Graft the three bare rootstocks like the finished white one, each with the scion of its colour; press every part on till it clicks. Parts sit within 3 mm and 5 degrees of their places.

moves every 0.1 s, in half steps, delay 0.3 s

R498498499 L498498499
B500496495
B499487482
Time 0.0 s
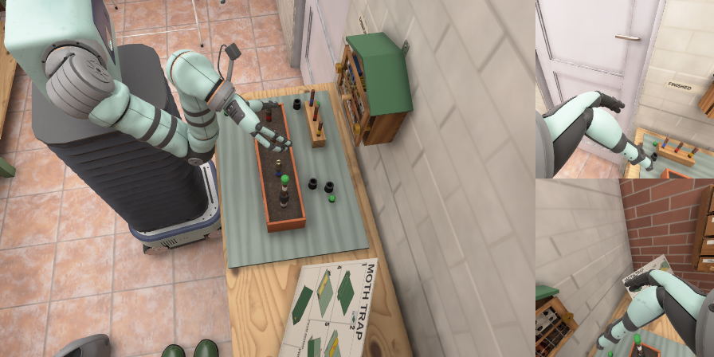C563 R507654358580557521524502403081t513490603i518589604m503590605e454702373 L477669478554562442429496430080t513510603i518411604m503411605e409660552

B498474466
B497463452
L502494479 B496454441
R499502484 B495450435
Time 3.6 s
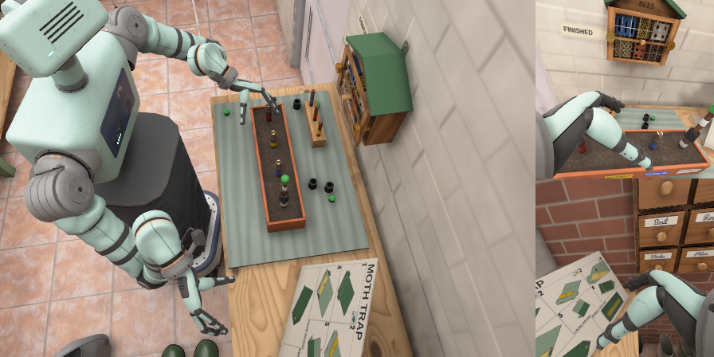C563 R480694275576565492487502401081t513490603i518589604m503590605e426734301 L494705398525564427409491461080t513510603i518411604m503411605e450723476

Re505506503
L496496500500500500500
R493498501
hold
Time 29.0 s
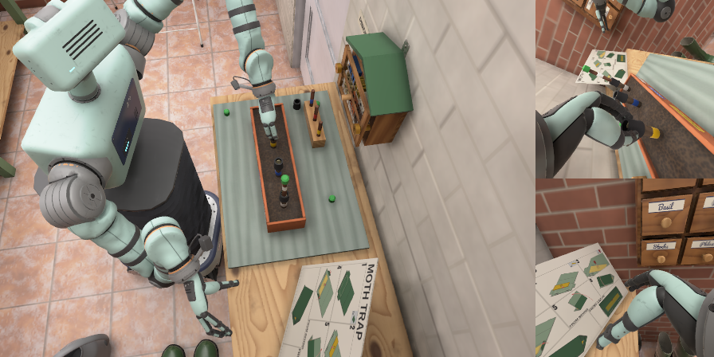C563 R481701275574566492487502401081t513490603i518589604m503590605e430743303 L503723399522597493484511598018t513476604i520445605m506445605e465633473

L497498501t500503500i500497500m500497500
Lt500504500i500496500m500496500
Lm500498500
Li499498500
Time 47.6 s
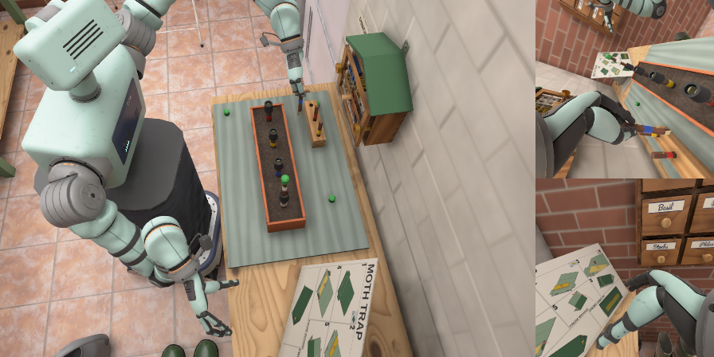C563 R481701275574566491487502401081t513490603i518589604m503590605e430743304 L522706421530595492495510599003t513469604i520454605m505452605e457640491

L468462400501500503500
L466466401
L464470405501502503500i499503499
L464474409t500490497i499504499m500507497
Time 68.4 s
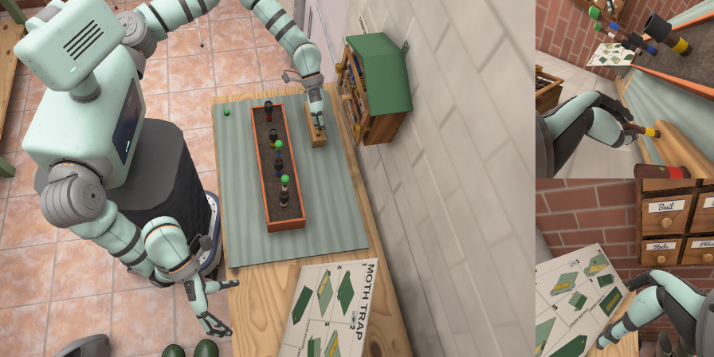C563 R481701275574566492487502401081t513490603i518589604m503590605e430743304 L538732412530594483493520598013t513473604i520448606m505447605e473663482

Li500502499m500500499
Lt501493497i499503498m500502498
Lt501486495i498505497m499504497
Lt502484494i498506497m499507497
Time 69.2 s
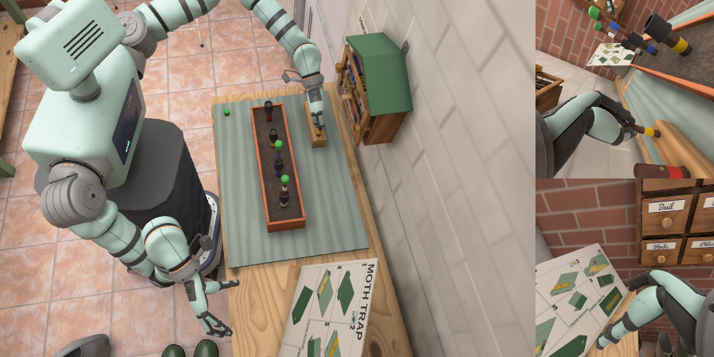C563 R481701275574566492487502401081t513490603i518589604m503590605e430743304 L538732412530594483493520598004t513469604i520454605m505450605e473663482

L491438496
L481450493
L465454485502500501500
L446448478503500504500t501491497
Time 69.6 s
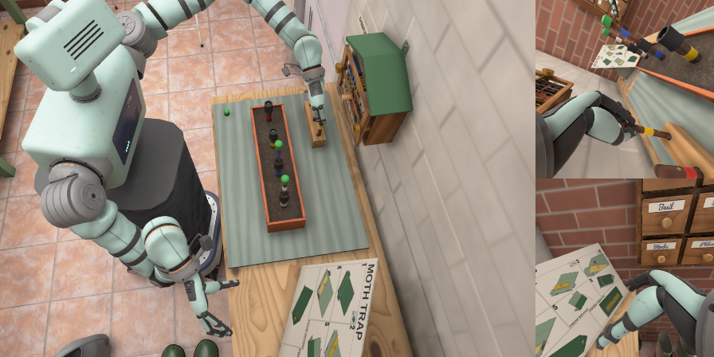C563 R481701275574566492487502401081t513490603i518589604m503590605e430743304 L538723412530594483493520598004t513469604i520454605m505450605e471658483

L433440474t501489496i499505498m500506498
L429434472503500504500t501488496i499506498
L429430472502500505500t501487495m500507497
L428428474502500505500
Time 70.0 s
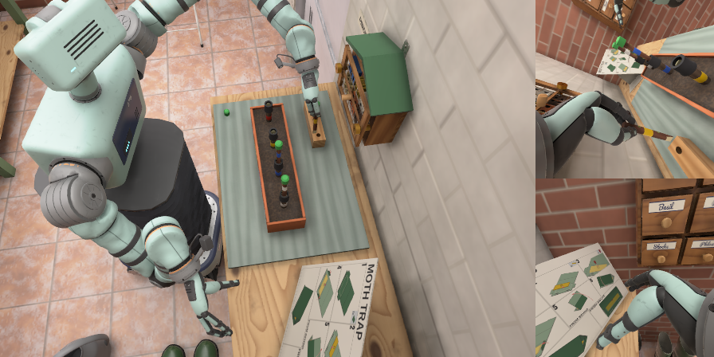C563 R481701275574566492487502401081t513490603i518589604m503590605e430743304 L531712409529594484492519598004t513469604i520454605m505450605e467648483

L429440477502502505500
L429458477502502505500
L440478482502500505500
L461494488503500504500
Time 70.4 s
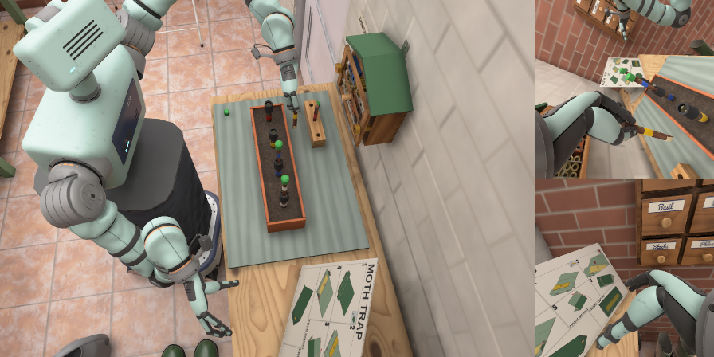C563 R481701275574566492487502401081t513490603i518589604m503590605e430743304 L516697404527595486491517598003t513469604i521455605m506450605e458633483

L478502494
hold
hold
hold
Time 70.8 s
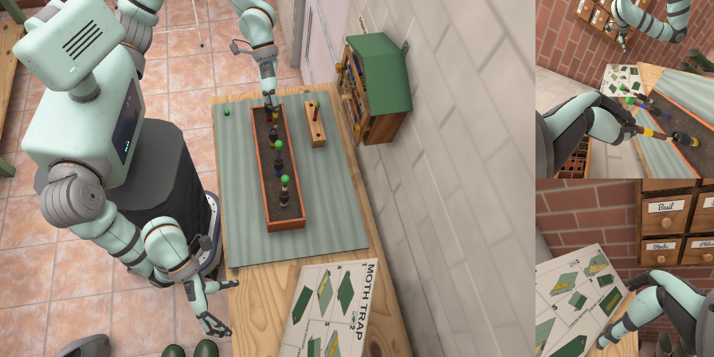C563 R481701275574566492487502401081t513490603i518589604m503590605e430743304 L503692400524596487491515598003t513469604i521455605m506450605e452625482

hold
L497502501496504500500
L497508501494506499500
L498516504494504499500
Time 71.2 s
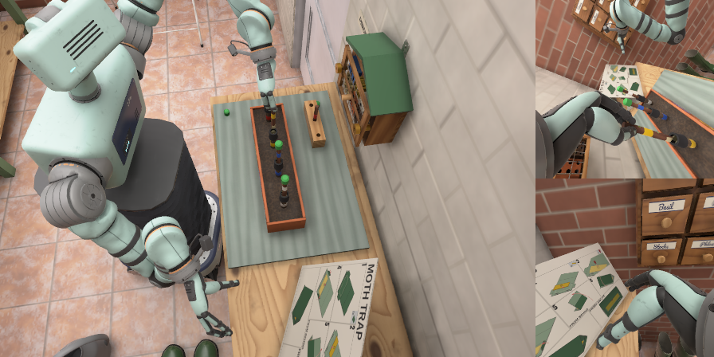C563 R481701275574566492487502401081t513490603i518589604m503590605e430743304 L502693399524596487491515598003t513469604i521455605m506450605e452625482

L499524502
L497526501
L496524500
L496522500
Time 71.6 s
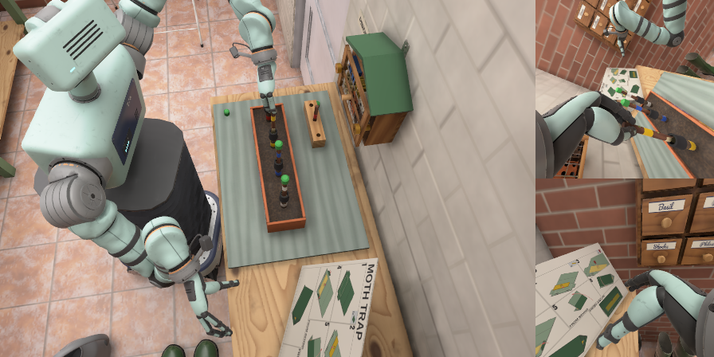C563 R481701275574566492487502401081t513490603i518589604m503590605e430743304 L502696400524596483494519598003t513469604i521455605m506450605e453629485

L498518499
hold
L497502501t502488496i498506498m499508497
hold
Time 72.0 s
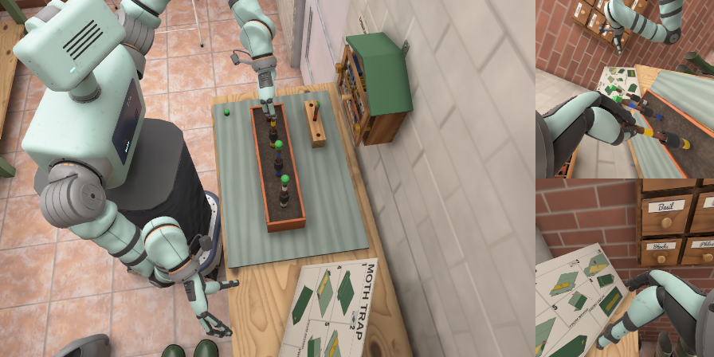C563 R481701275574566492487502401081t513490603i518589604m503590605e430743304 L502702399524596483494519598003t513469604i521455605m506450605e456632485

hold
Lt502491497i499504498m500507497
Lt501497499i500501499m500502499
Lt500501500i500499500m500499500
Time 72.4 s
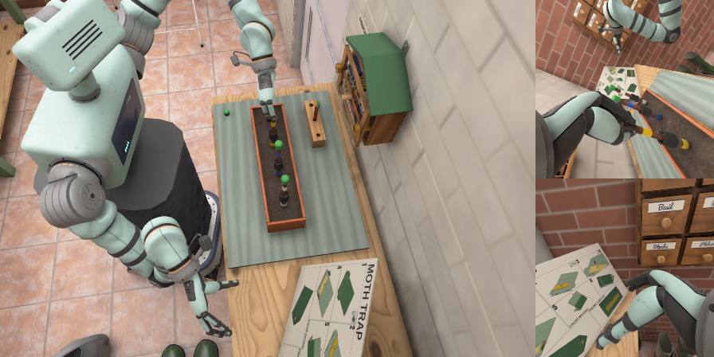C563 R481701275574566492487502401081t513490603i518589604m503590605e430743303 L502702399524596483494519598002t513468603i520456605m505450605e456632484

Lt500502500i500498500m500499500
Lt500502500i500498500m500498500
Lt500502500i500497500m500498500
Lt500505500i500493500m500496499
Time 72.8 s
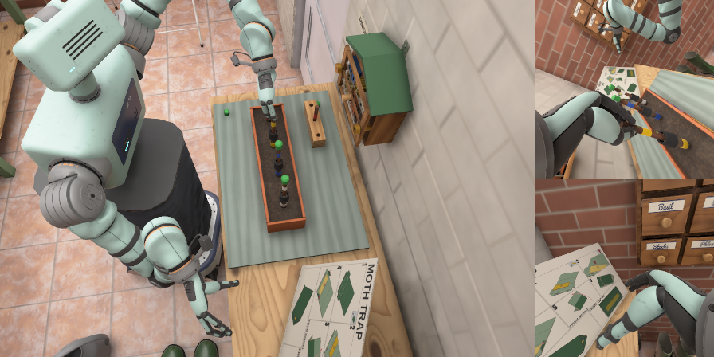C563 R481701275574566492487502401081t513490603i518589604m503590605e430743303 L502703399524596483494519598004t512469604i520455605m505448606e456632484

Lt500505500i500492500
Lt500504501m500499500
hold
L497494501502500501500
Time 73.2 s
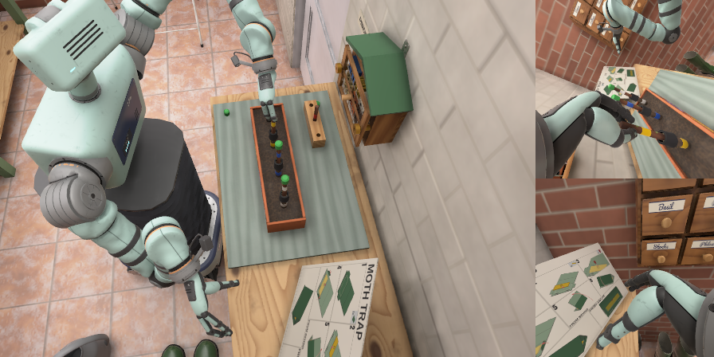C563 R481701275574566492487502401081t513490603i518589604m503590605e430743304 L502703399523596483494519598012t512472604i520450605m505445605e457632484

L500486500507500508500t501501500
L501478498512500517500
L501470498515500520500
L501466503516500521500
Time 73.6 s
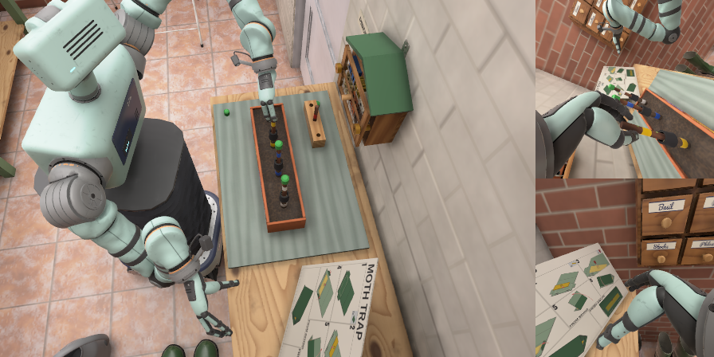C563 R481701275574566492487502401081t513490603i518589604m503590605e430743304 L502702400522596484494518598017t512475605i520445605m505445605e456632484

L499474511516498521500
L499486520513498520500
L499496515508500511500
L498506508
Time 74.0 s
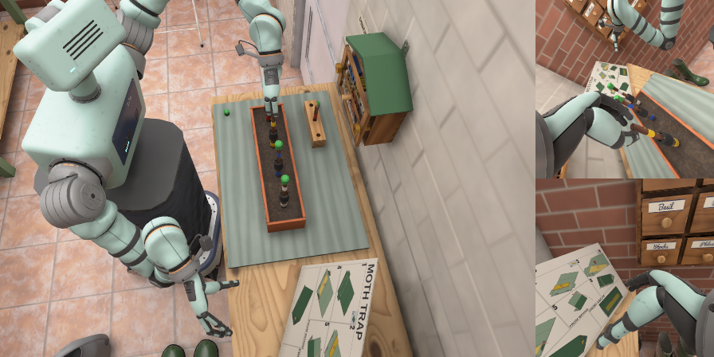C563 R481701275574566492487502401081t513490603i518589604m503590605e430743304 L503697400507600495492505600018t513476604i520445605m505445605e457627479

L499512502500500500500
L498514499
L498514499
L500516500m501497502
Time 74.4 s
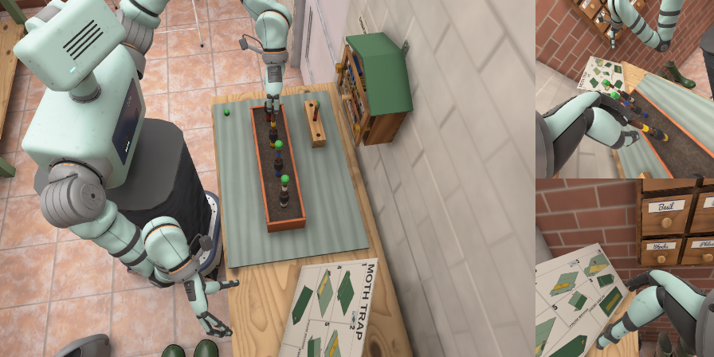C563 R481701275574566492487502401081t513490603i518589604m503590605e430743304 L503697403500600500491500600018t513476604i520445605m505445605e457626476

L500514500
Lm501493504
Lm501492505
Li499500501m501490506
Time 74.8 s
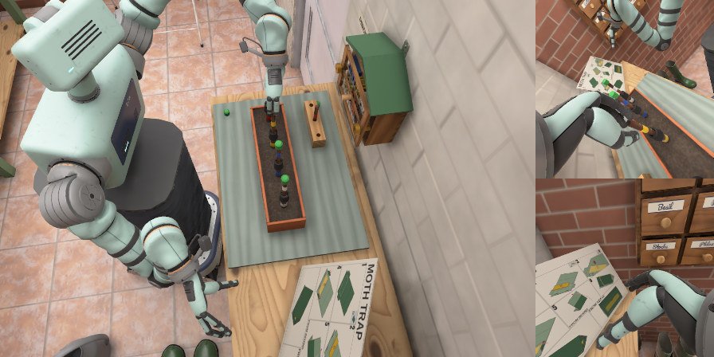C563 R481701275574566492487502401081t513490603i518589604m503590605e430743303 L503698402500600500491500600015t513476604i520446605m505450602e458627476

Lm501489507
L498514504m501488507
L498516504m501487507
Lm501486507
L500518504m501484508
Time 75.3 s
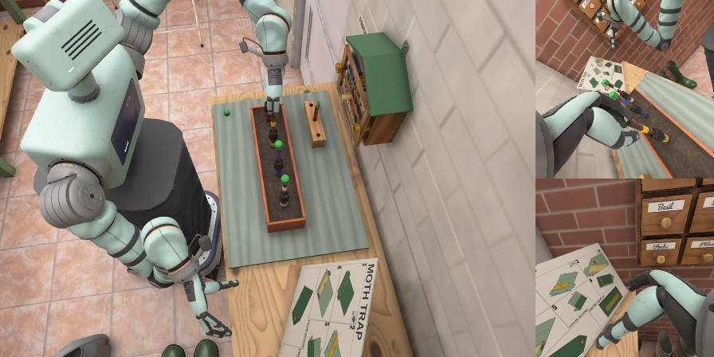C563 R481701275574566492487502401081t513490603i518589604m503590605e430743303 L503698402501600499491501600016t513476604i520445606m505450602e458627476

Lm501483508
Lm501482508
L498514504i500501499m501481508
L498500504m501480508
L499482506t500501500i500500499m501478508
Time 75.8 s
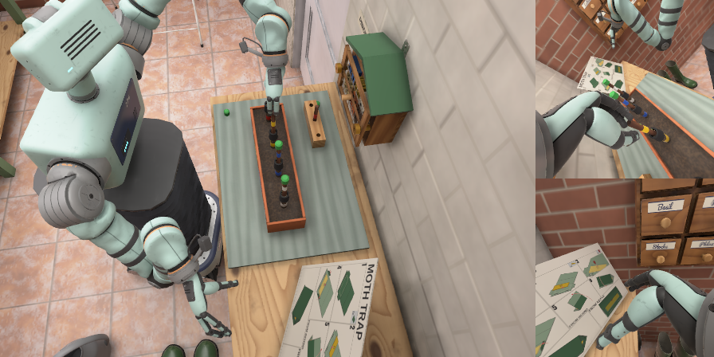C563 R481701275574566492487502401081t513490603i518589604m503590605e430743303 L503698402501600499491501600016t513476604i520445606m505450602e458627476

L509472513502502496500
L523468520500504491500t500502500i500498500m500491501
L544488537498506486500t500503500i500497500m499508496
L563518553500508482500t500502500i500498500m499513495
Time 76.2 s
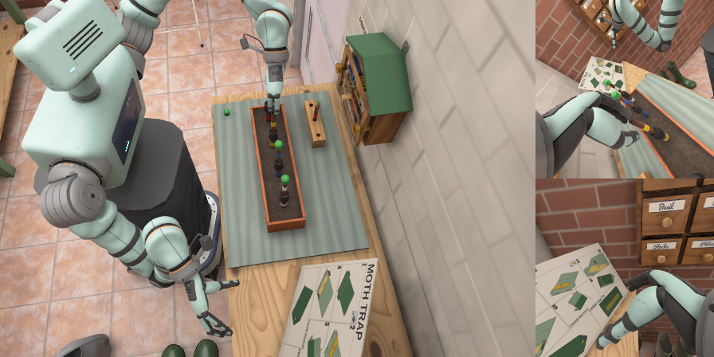C563 R481701275574566492487502401081t513490603i518589604m503590605e430743303 L504696404500600500491500600024t513476604i520445605m506433610e457627477

L570544558499508479500t500503500i500497500m500509495
L567564555499506479500
L560574549499506479500t500502500
L556576545499506479500
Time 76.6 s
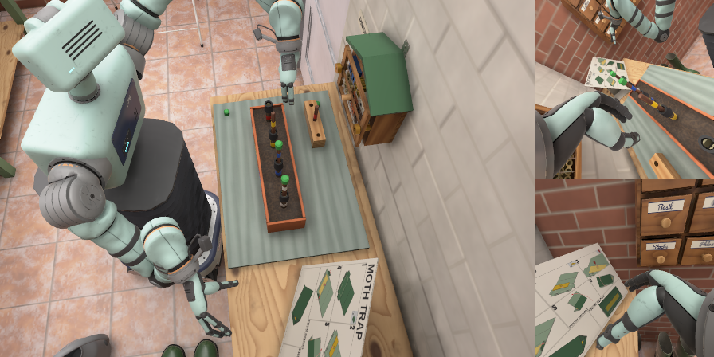C563 R481701275574566492487502401081t513490603i518589604m503590605e431743304 L515696412512599499497502600025t513479604i520443605m505439607e458630480

L552576539499506479500
L544572533500506482500
L528556520500504487500
L514536509
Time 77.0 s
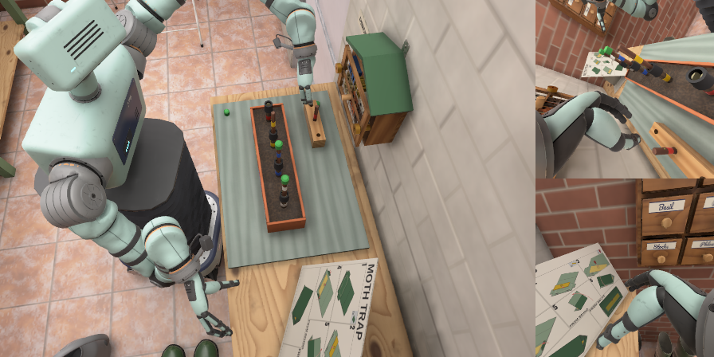C563 R481701275574566492487502401081t513490603i518589604m503590605e431743304 L530713423526596496502503600027t513481604i520441605m506440605e464643484

L504516502
L498502499501500498500
hold
hold
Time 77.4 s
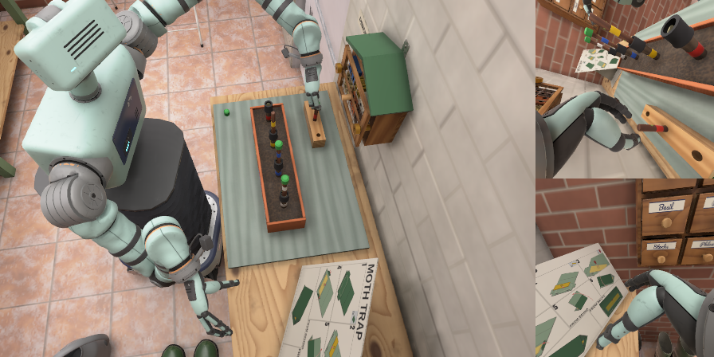C563 R481701275574566492487502401081t513490603i518589604m503590605e431743304 L536725427533594495505503600028t513481604i520441605m506440605e468653486

L496508498
L496518498t500496500i500501500m499501500
L498520499t500498500
L498518499t500498500
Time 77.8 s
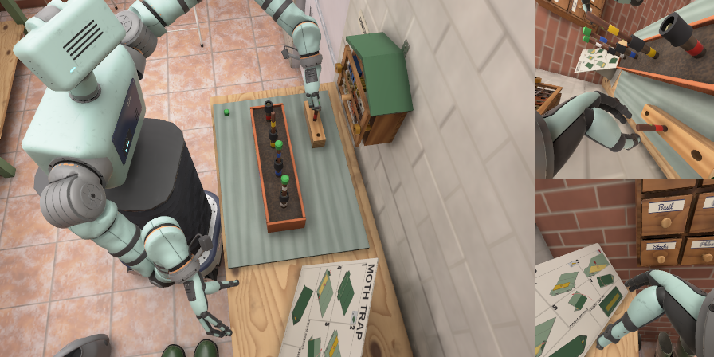C563 R481701275574566492487502401081t513490603i518589604m503590605e431743304 L536725427534594496505503600028t513481604i520441605m506440605e468653486

L498514499t500494499i500503500m500503500
L498512499t500498500i500504500m500504500
L496506498t500496499i500502500m500501500
Lt500501500i500501500m500501500
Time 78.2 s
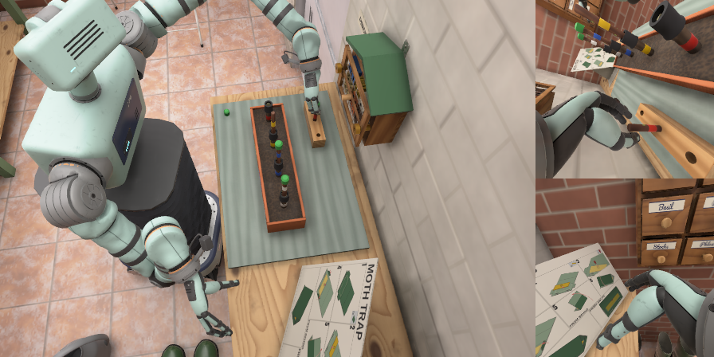C563 R481701275574566492487502401081t513490603i518589604m503590605e431743304 L536730427534594496505503600024t513478604i520441605m505441605e469656485

L497498501t500499500i500501500m500501500
Lt500494499i499503499m500504499
Lt500498500i500504500m500504500
Lt500498501m500504501
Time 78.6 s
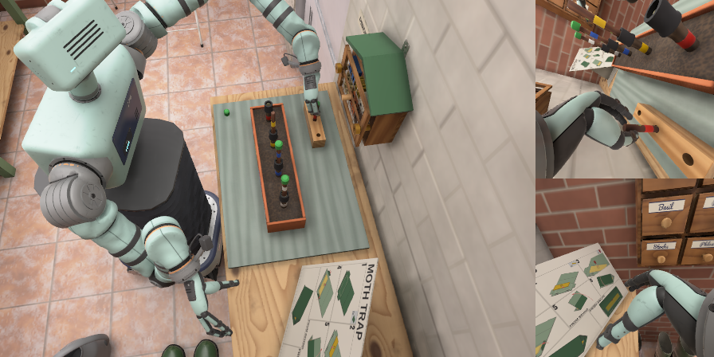C563 R481701275574566492487502401081t513490603i518589604m503590605e431743304 L536732427534594496505503600019t513475604i520444605m505444605e469657485

Lt500499501i501503501m500503501
Li500504500m500504500
Lt500496500i500505500m500505500
Lt500496500i500505500m500505500
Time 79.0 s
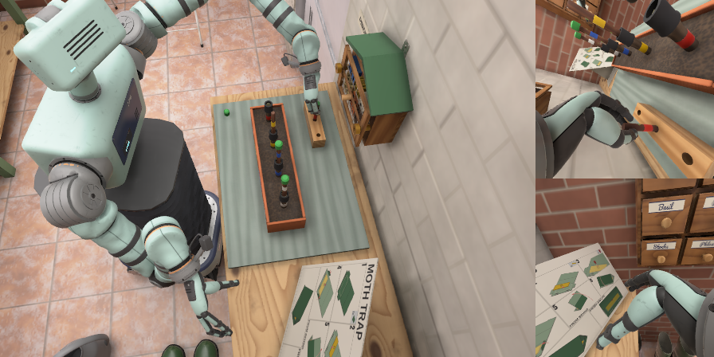C563 R481701275574566492487502401081t513490603i518589604m503590605e430743304 L536732427534594496505503600012t513473604i520448605m505448605e469657485

Lt500501500i500505500m501500500
Lt500501500i500506500
Lt500495498i499502499m500503498
Lt501488497i499502499m499506498
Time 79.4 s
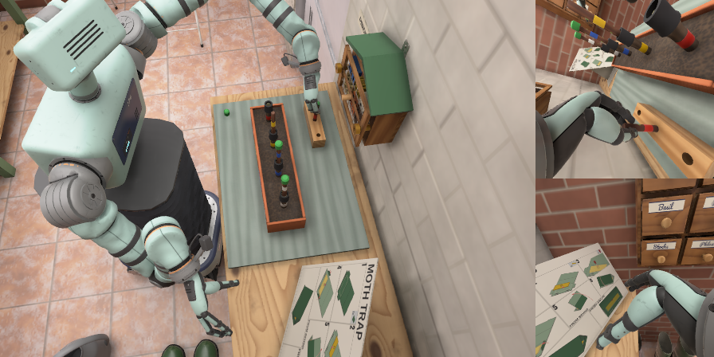C563 R481701275574566492487502401081t513490603i518589604m503590605e430743304 L536732427534594496505503600006t513471605i520452606m505451606e469657485

hold
L498492499t501488496i499503498m500506498
L498478499i499504498m500507497e501488494
L497458501t500490497e495478496
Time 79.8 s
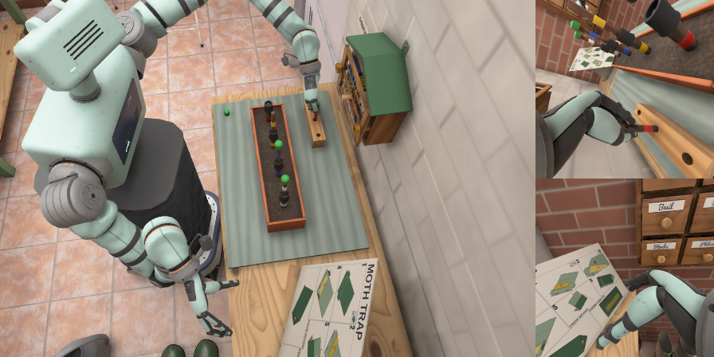C563 R481701275574566492487502401081t513490603i518589604m503590605e430743304 L536732427534594496505503600004t513470604i520454606m505451606e469657485

L496432500e490466497
L492410498499500502500e484454497
L473406496500500504500
L451414492500502504500t500490496m500508496
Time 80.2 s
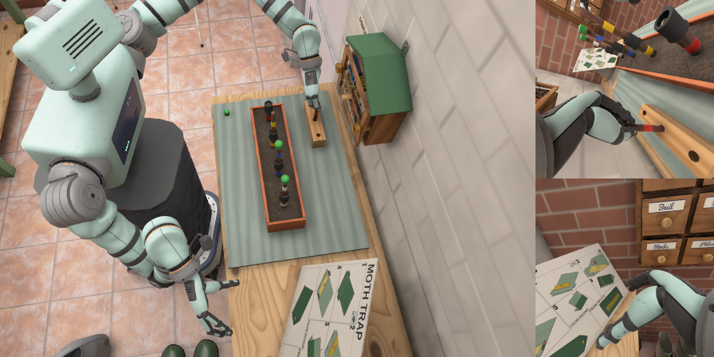C563 R481701275574566492487502401081t513490603i518589604m503590605e430742303 L536725427534594496505503600004t513469604i520454605m505451606e468654485

L431422491500502504500t500488495i499504498m499509496
L419430492500500504500t500487495i499505498
L412438493500500504500t500486495m499510496
L409446496501500507500e446480534
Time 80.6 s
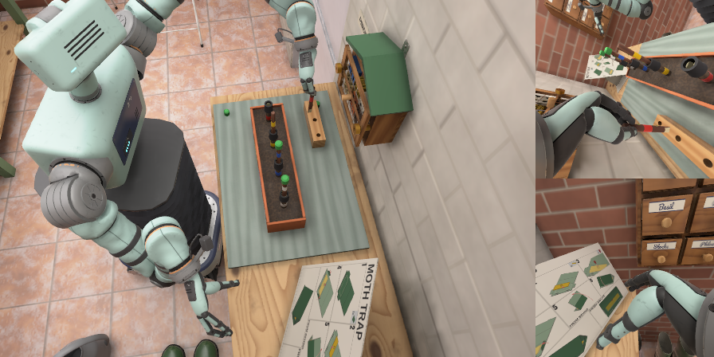C563 R481701275574566492487502401081t513490603i518589604m503590605e431743304 L529706426532595495506503600003t513469604i520455605m506451606e462642487

L411460497m500510495e450498538
L418474496500502504500e457508537
L441490498
L465502499
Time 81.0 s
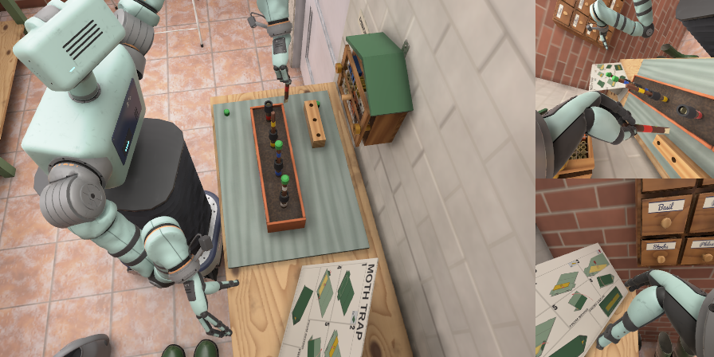C563 R481701275574566492487502401081t513490603i518589604m503590605e430743303 L510694424529596496505503600002t514468604i520456604m505451606e448634494

L484504497
Lt498491497i499501500m500508496
L498498499499500502500
hold
